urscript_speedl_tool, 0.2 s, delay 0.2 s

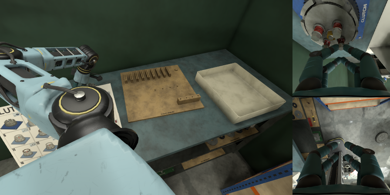R 462 366 -100, 0 100 0, 25 0 -97, 15, tips 19 -16 131, 19 15 131, -19 16 131, -19 -16 131. L -358 518 515, -48 88 -6, 11 0 -99, 7, tips 19 11 130, 19 -12 131, -19 -5 129, -19 5 130. Base. Head 58 49. Camera 640, 0 75 66, 100 0 0

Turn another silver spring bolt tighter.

speedl(in_tool([0.000, 0.000, 0.000, 0.00, 0.00, 0.00]), a=5) # right
rq_move(221) # right
set_thumb([0.000, 0.000, 0.000]) # right
set_index([0.000, 0.000, 0.000]) # right
set_middle([0.000, 0.000, 0.000]) # right
set_ring([0.000, 0.000, 0.000]) # right
speedl(in_tool([0.000, 0.000, 0.000, 0.02, 0.00, 0.03]), a=5) # left
rq_move(255) # left
set_thumb([0.000, 0.000, 0.000]) # left
set_index([0.000, 0.000, 0.000]) # left
set_middle([0.000, 0.000, 0.000]) # left
set_ring([0.000, 0.000, 0.000]) # left
set_base([0.000, 0.000, 0.00])
set_head([0.00, 0.00])
